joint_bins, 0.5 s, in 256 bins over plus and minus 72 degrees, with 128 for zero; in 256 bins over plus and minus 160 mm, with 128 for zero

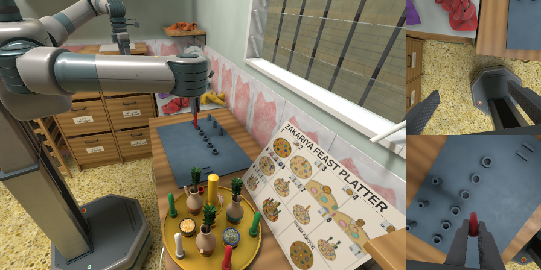R joints 89 38 -93 102 -92 86 -41, 611 -185 180, 1 0 -100, -96 -26 -1, 17. L joints 113 47 -96 135 -71 87 -93, 415 197 325, 0 0 -100, 0 -100 0, 128. Torso joints 807. Base. Camera 204 -938 633, 42 70 -57, 86 -51 0

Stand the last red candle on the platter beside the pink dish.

129 156 124 144 127 125 116 0 129 128 128 127 129 128 128 255 125 128 128 128
